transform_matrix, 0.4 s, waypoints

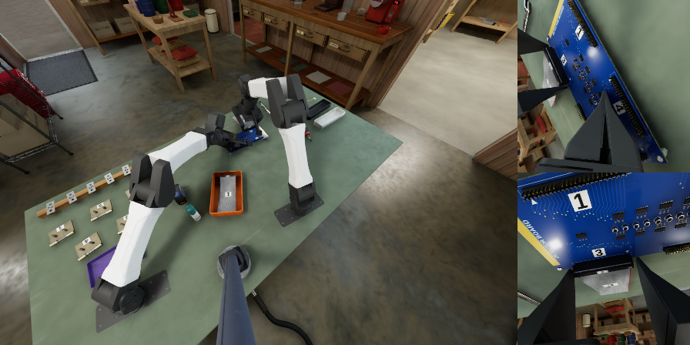R 536 -324 31, 41 2 -91, -4 100 0, 75. L 468 -241 21, 42 -57 -71, -42 56 -71, 0. Camera -97 -34 634, 50 -27 -83, -48 -88 0
right matrix: -0.910 -0.038 0.414 0.536 -0.034 0.999 0.016 -0.324 -0.414 0.001 -0.910 0.031; gripper: 0.075
left matrix: -0.802 -0.425 0.421 0.468 -0.598 0.564 -0.569 -0.241 0.004 -0.708 -0.706 0.021; gripper: 0.000

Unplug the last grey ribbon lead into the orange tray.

right matrix: -0.909 -0.037 0.416 0.536 -0.036 0.999 0.010 -0.324 -0.416 -0.006 -0.909 0.031; gripper: 0.057
left matrix: -0.798 -0.424 0.429 0.468 -0.603 0.568 -0.560 -0.240 -0.006 -0.706 -0.709 0.021
